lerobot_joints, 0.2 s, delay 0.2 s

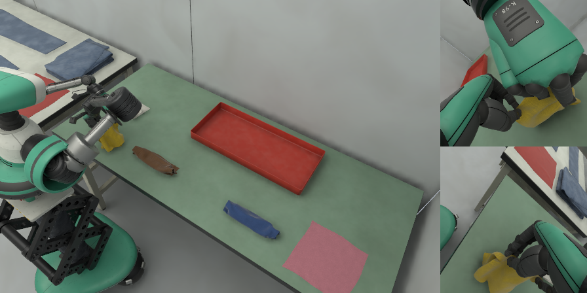R joints 124 15 -123 115 94 -34 10, 361 64 106, 9 -23 -97, 11 97 -22, 0, tips 11 38 124, 23 48 125, 6 52 126, -10 43 56, -22 42 51. L joints 53 43 -52 100 100 -67 -55, 453 51 105, 0 -23 -97, 7 97 -23, 0, tips 16 -40 123, 17 -54 124, 7 -45 63, -10 -43 56, -22 -42 51. Torso joints 254. Base. Camera -218 -1026 1274, 55 36 -76, 58 -82 3
{"right_j1.pos": 124.1, "right_j2.pos": 14.8, "right_j3.pos": -123.5, "right_j4.pos": 115.2, "right_j5.pos": 94.0, "right_j6.pos": -33.7, "right_j7.pos": 9.9, "right_grip.pos": 0, "right_thumb_x.pos": 11.5, "right_thumb_y.pos": 38.2, "right_thumb_z.pos": 123.8, "right_index_x.pos": 22.7, "right_index_y.pos": 48.3, "right_index_z.pos": 124.7, "right_middle_x.pos": 5.9, "right_middle_y.pos": 51.8, "right_middle_z.pos": 126.0, "right_ring_x.pos": -10.1, "right_ring_y.pos": 42.7, "right_ring_z.pos": 55.8, "right_little_x.pos": -21.9, "right_little_y.pos": 41.7, "right_little_z.pos": 51.2, "left_j1.pos": 53.3, "left_j2.pos": 43.0, "left_j3.pos": -51.6, "left_j4.pos": 100.2, "left_j5.pos": 99.7, "left_j6.pos": -67.4, "left_j7.pos": -54.6, "left_grip.pos": 0, "left_thumb_x.pos": 15.8, "left_thumb_y.pos": -39.9, "left_thumb_z.pos": 122.9, "left_index_x.pos": 16.5, "left_index_y.pos": -53.8, "left_index_z.pos": 124.3, "left_middle_x.pos": 6.6, "left_middle_y.pos": -44.7, "left_middle_z.pos": 62.9, "left_ring_x.pos": -10.1, "left_ring_y.pos": -42.6, "left_ring_z.pos": 55.9, "left_little_x.pos": -21.9, "left_little_y.pos": -42.1, "left_little_z.pos": 51.0, "t1.pos": 253.6, "forward.pos": 0.0, "left.pos": 0.0, "turn_left.pos": 0.0}

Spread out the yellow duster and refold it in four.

{"right_j1.pos": 118.8, "right_j2.pos": 10.7, "right_j3.pos": -120.3, "right_j4.pos": 110.3, "right_j5.pos": 91.8, "right_j6.pos": -38.6, "right_j7.pos": 11.3, "right_grip.pos": 0, "right_thumb_x.pos": 20.1, "right_thumb_y.pos": 76.1, "right_thumb_z.pos": 102.9, "right_index_x.pos": 18.0, "right_index_y.pos": 32.3, "right_index_z.pos": 116.2, "right_middle_x.pos": 4.1, "right_middle_y.pos": 31.8, "right_middle_z.pos": 113.7, "right_ring_x.pos": -10.3, "right_ring_y.pos": 42.9, "right_ring_z.pos": 55.4, "right_little_x.pos": -21.5, "right_little_y.pos": 41.7, "right_little_z.pos": 51.3, "left_j1.pos": 50.0, "left_j2.pos": 45.4, "left_j3.pos": -49.8, "left_j4.pos": 98.7, "left_j5.pos": 103.3, "left_j6.pos": -66.8, "left_j7.pos": -60.7, "left_grip.pos": 0, "left_thumb_x.pos": 19.9, "left_thumb_y.pos": -73.6, "left_thumb_z.pos": 104.8, "left_index_x.pos": 23.5, "left_index_y.pos": -20.8, "left_index_z.pos": 104.3, "left_middle_x.pos": 6.5, "left_middle_y.pos": -44.2, "left_middle_z.pos": 63.3, "left_ring_x.pos": -10.6, "left_ring_y.pos": -42.1, "left_ring_z.pos": 56.4, "left_little_x.pos": -21.2, "left_little_y.pos": -41.3, "left_little_z.pos": 51.6, "t1.pos": 253.8, "forward.pos": 0.0, "left.pos": 0.0, "turn_left.pos": 0.0}
